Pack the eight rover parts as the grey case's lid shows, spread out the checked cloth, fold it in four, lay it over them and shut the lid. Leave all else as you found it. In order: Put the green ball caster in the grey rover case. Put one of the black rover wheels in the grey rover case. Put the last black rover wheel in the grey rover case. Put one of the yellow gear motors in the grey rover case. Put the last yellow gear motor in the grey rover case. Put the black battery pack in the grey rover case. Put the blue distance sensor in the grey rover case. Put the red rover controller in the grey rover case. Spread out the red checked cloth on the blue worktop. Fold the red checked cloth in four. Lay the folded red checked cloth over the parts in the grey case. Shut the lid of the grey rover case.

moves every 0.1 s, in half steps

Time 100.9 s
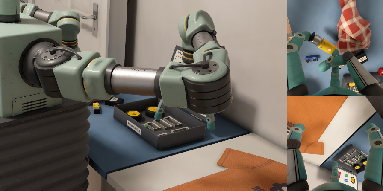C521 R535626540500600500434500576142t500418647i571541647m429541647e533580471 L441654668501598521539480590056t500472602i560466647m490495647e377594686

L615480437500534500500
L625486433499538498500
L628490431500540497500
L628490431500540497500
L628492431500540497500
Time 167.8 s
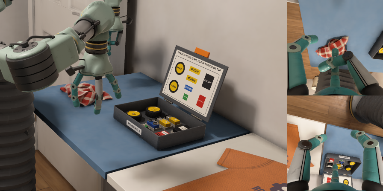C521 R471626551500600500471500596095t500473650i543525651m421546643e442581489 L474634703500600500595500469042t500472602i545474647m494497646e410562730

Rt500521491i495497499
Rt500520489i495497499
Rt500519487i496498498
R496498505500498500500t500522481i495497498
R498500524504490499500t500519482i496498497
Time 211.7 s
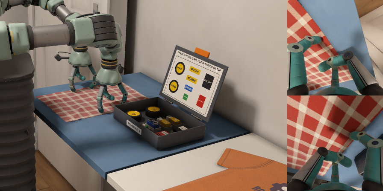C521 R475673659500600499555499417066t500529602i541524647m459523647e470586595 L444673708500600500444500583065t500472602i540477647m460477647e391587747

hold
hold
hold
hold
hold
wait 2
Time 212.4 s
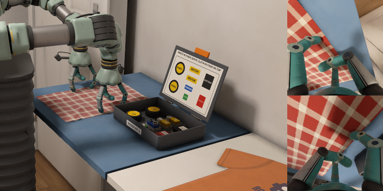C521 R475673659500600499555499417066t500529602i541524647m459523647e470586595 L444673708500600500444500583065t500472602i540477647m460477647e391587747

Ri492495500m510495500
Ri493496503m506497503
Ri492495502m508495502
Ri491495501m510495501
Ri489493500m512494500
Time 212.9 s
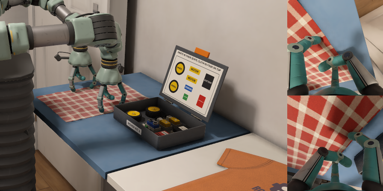C521 R475672659500600499555499417059t500528603i536521649m463521649e470585595 L443673708500600500444500583065t500472602i540477647m459477647e391587747

Ri488493499m513493499
Ri488493499m513493499
Ri488494498m513493498
Ri489494498m513492498
Ri489494498m513492498
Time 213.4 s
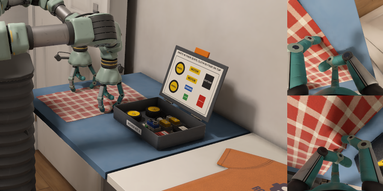C521 R475672659500600498555499417042t500529602i520512648m469518650e470585595 L443673708500600500444500583065t500472602i540477647m459477647e391587747

Ri489494498m513492498
Ri489494497m513492497
Ri489494496m513492497
Ri490494496m513493497
Rm512493497
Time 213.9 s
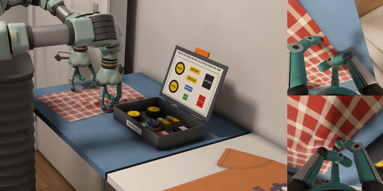C521 R475673659500600499555499417022t500529602i505503643m481511648e470586595 L444673708500600500444500583065t500472602i540477647m460477647e391587747

Rm511493497
Ri498499499m511493496
Rm511494496
Rt500500499m511494495
Rt500499497
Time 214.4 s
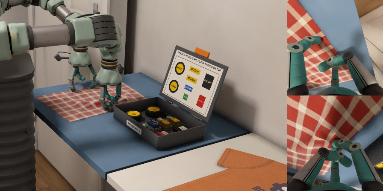C521 R475673659500600499556499417012t500529602i504499642m491505646e470586595 L444673708500600500444500583065t500472602i540477647m460477647e391587747

Rt500499498
hold
R499494498
R499486498t500500501
R499474498
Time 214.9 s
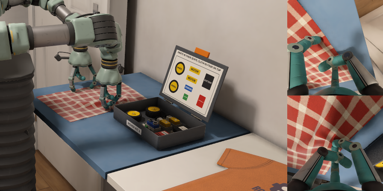C521 R475672659500600499555499417012t500528601i504498642m492504645e470586595 L444673708500600500444500583065t500472602i540477647m460477647e391587747

R498466497t500501502
R498464497
R498472497t500500498
hold
hold
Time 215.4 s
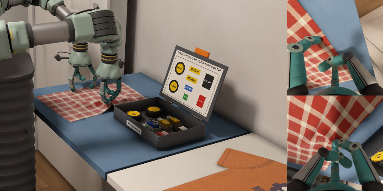C521 R475668659500600499555499417012t500528600i504498642m492504645e470582594 L444673708500600500444500583065t500472602i540477647m460477647e391587747

hold
hold
Rt500500501
hold
Rt500500502
Rt500500502
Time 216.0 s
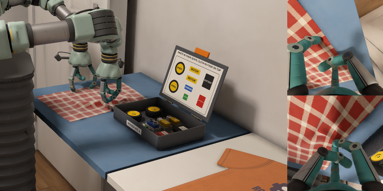C521 R475667659500600499555499417010t500528601i505499643m494503644e470582594 L444673708500600500444500583065t500472602i540477647m460477647e391587747

hold
Rt500500498 Li491505500m509506500
Li489506500m511507500
Li489506500m511507500
L499498498i489506499m511506499
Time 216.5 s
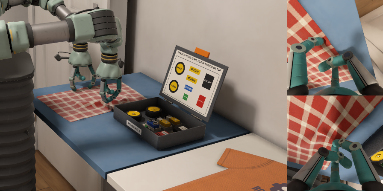C521 R475667659500600499555499417010t500528600i505499643m494503644e470582594 L444673708500600500444500583053t500472602i533481647m468482647e391587747

hold
Rt500500501
Li496502500
Rt500500502 Lm502501500
Rt500500502
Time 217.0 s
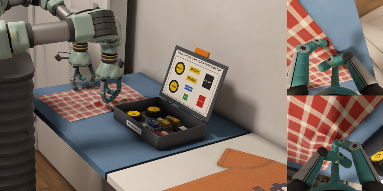C521 R475667659500600499555499417010t500528601i505499643m494503644e470582594 L444673708500600500444500583043t500472602i526485647m474485646e391587747

hold
Rt500500498
hold
hold
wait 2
Rt500500501 Li512493501m488493501
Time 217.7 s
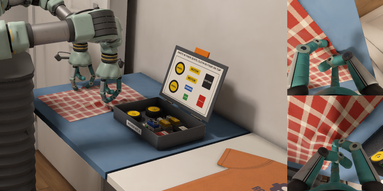C521 R475667659500600499555499417010t500528600i505499643m494503644e470582594 L444673708500600500444500583042t500472602i525485647m475485647e391587747

Li516491502m484491502
Rt500500502 Li516491502m484491502
Rt500500502 Li516491501m484491501
Li516491500m484491500
Rt500500498 Li516491500m484491499
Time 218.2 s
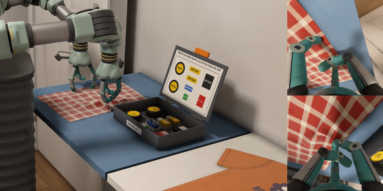C521 R475667659500600499555499417010t500528602i505499643m494503644e470582594 L444673708500600500444500583068t500472602i541476648m456474649e391587747

Li516491499m484491498
Li514491498
Li512493498
Li507496499
Rt500500501
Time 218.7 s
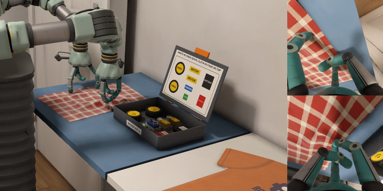C521 R475667659500600499555499417011t500528600i505499643m494503644e470582594 L444673708500600500444500583093t500472602i559466647m441466647e391587747

Lt500500499
Rt500500502 Lt500500498
Rt500500502
hold
Rt500500498 L499498498
L499500498t500501497
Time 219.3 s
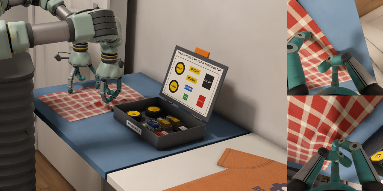C521 R475667659500600499555499417011t500528602i505499643m494503644e470582594 L444673708500600500444500583094t500472600i560465647m440466647e391587747

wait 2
Lt500501499
Rt500500501
hold
Rt500500502
Rt500500502 Lt500500501i492504500m508505500
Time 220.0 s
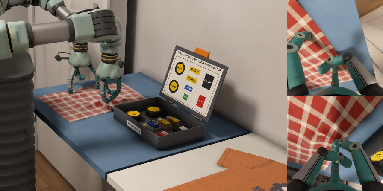C521 R475667659500600499555499417011t500528601i505499643m494503644e470582594 L444673708500600500444500583093t500473597i560465647m441466647e391588747

Lt500499501i484509502m516509502
Rt500500498 Lt500499502i484509502m516509502
Li484509501m516509501
L497500500501500502500t500499502i485508500m514508500
L497502500i487507499m511507499
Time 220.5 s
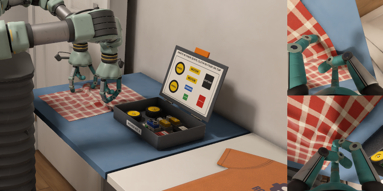C521 R475667659500600499555499417011t500528600i505499643m494503644e470582594 L444673708500600499444501583070t500472600i545474648m457475648e391587747

Lt500499502i490506499m508505499
Rt500500501 Lt500500502
Lm505503499
Rt500500502 Lt500500501
Rt500500502
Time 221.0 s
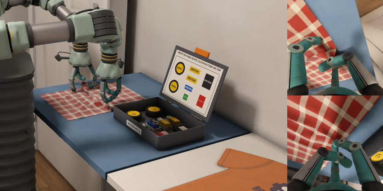C521 R475667659500600499555499417011t500528601i505499643m494503644e470582594 L444673708500600499444500583062t500472602i539477647m462478647e391587747

hold
Rt500500498
hold
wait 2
L497498500
Rt500500501
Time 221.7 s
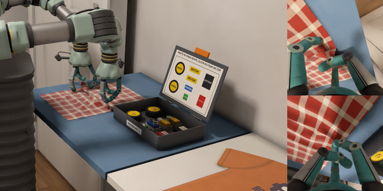C521 R475667659500600499555499417011t500528600i505499643m494503644e470582594 L444673708500600499444500583062t500471602i538477647m462478647e391587747

hold
Rt500500502
Rt500500502
hold
Rt500500498
Li491506500m509505500
Li494504503m506504503
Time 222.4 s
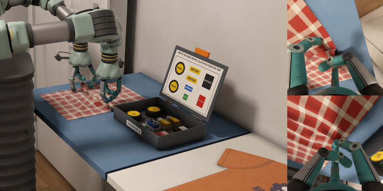C521 R475667659500600499555499417011t500528600i505499643m494503644e470582594 L444673708500600500444500583060t500471602i537477647m464479647e391587747

Li492506502m507504502
Li491506501m508505501
Rt500500501 Li488507499m511506499
Li488508499m511506499
Rt500500502 Li488508498m511506498
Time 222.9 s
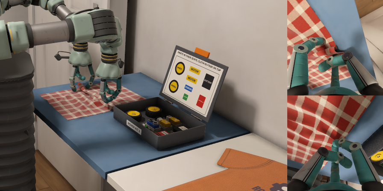C521 R475667659500600499555499417011t500528600i505499643m494503644e470582594 L443672707499600499444500583048t500471602i534480650m476486648e391587747

Rt500500502 Li488508498m511506498
Li487508498m511506497
Rt500500498 Lm511506497
Li488507498m511506496
Li488507498m510506496
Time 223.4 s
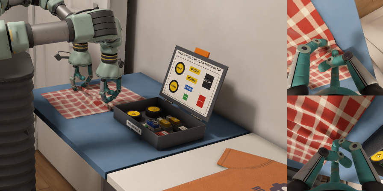C521 R475667659500600499555499417011t500528600i505499643m494503644e470582594 L443672707499600499444500583031t500472602i527484649m491495645e391587747

Li488507497m508505497
Li488507497
Rt500500501 Li488507497
Li489507497
Rt500500502 Li489507497
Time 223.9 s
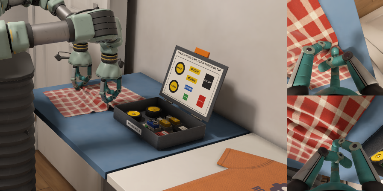C521 R475667659500600499555499417011t500528601i505499643m494503644e470582594 L444673708499600500444500583016t500471602i515491647m499499642e391587747

Rt500500502 Li489507496
Lt500500498i489507495
Rt500500498 Lt500501497i488507494
Rt500499497 Li489506495
hold
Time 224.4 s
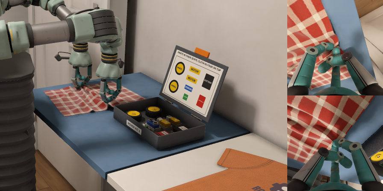C521 R475667659500600499555499417010t500528600i505499643m494503644e470582594 L444673708500600500444500583013t500472599i510494646m496502642e392587747

hold
L500486497t500500501e503488498
Rt500500501e498500504 L501470494
L502456493t500499502
Rt500501502 L503446490t500499502
Rt500501502 L501446492
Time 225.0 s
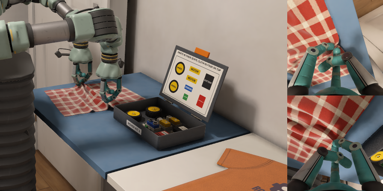C521 R475667659500600499555499417010t500528601i505499643m494503644e470581594 L444668707500600500444500583013t500472602i510495646m496502642e392584747

L501450492t500501498
Rt500500498 L501460494
hold
hold
hold
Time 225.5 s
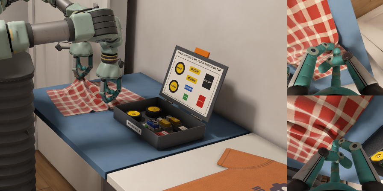C521 R475667659500600499555499417011t500528600i505499643m494503644e470581594 L444662707500600500444500583013t500473600i510495646m496502642e391580746

Lt500500501
Rt500500501 Lt500499501
Rt500500502 Lt500499502
L499508496t500499502
Rt500500502 L501522494
L501536494t500501498
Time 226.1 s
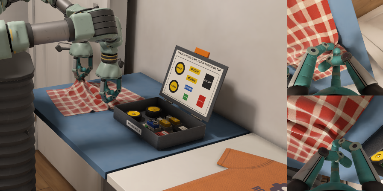C521 R475667659500600499555499417011t500528602i505499643m494503644e469581594 L445664706500600500444500583014t500472602i510495646m496502642e391581746

Rt500500498 L501542494
L501544494
L501538494
L499528496
hold
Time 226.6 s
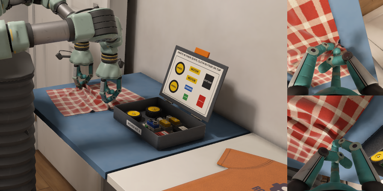C521 R475667659500600499555499417011t500528600i505499643m494503644e470581594 L445671706499600500444500583013t500473600i510495646m495502642e394585746

Rt500500501 Lt500499501
Lt500499502
Rt500500502 Lt500499502
Rt500500502
Lt500501498i504497499m494492504
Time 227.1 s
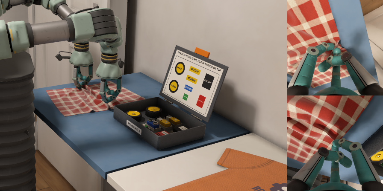C521 R475667659500600499555499417011t500528602i505499643m494503644e469581594 L445672706500600500444500583014t500472602i510495646m495502642e394586746

Rt500500498 Li506496500m495492501
Li507496499
Li508496500m493495500
Li509495500m491494501
Lt500500501i510494501m490494502
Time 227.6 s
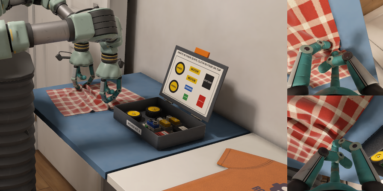C521 R475667659500600499555499417011t500528600i505499643m494503644e469581594 L445672706500600500444500583028t500473599i520489646m486492644e394586746

Rt500500501 Lt500499501i509494501m489494502
Lt500499502m489493502
Rt500500502 Lt500499502m491494501
Rt500500502 Lm494496501
Li501500500
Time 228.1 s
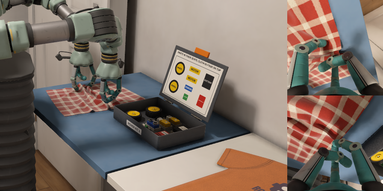C521 R475667659500600499555499417011t500528602i505499643m494503644e470581594 L445672706500600500444500583045t500471602i527484647m473484646e394586746

Rt500500498
hold
hold
hold
L502488506
Rt500500501 L503480515500502497500
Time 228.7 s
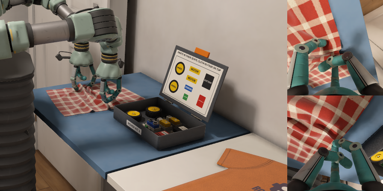C521 R475667659500600499555499417011t500528600i505499643m494503644e470581594 L445672706500600500444500583045t500471602i528484647m473484646e394586746

L506476528
Rt500500502 L507482532
Rt500500502 L505488526
hold
Rt500500498
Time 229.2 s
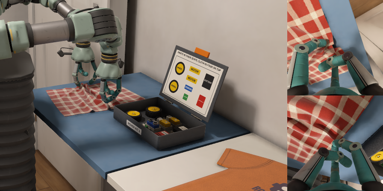C521 R475667659500600499555499417011t500528602i505499643m494503644e469581594 L446669711501600500445501584045t500471602i528484647m473484646e391585747

Rt500499497
hold
hold
Li510494500m490494500
Rt500500501 Li511494500m489494500
Rt500501502 Lm490494500
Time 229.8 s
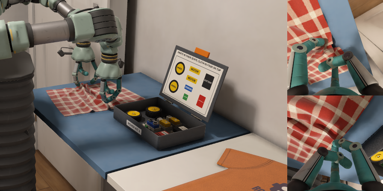C521 R475667659500600499555499417010t500527599i505499643m494503644e470581594 L446669711501600500445500584055t500471602i534480647m466480647e391585747

Li505497500m495497500
Rt500501502
hold
Rt500500498
hold
Rt500499498
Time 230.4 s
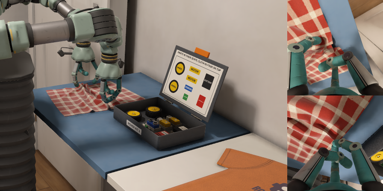C521 R475667659500600499555499417011t500528600i505499643m494503644e470581594 L446669711501600500445500584062t500471602i539478647m462478647e391585747

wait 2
Rt500500501
hold
Rt500501502
Rt500501502 L499498498
L499506498
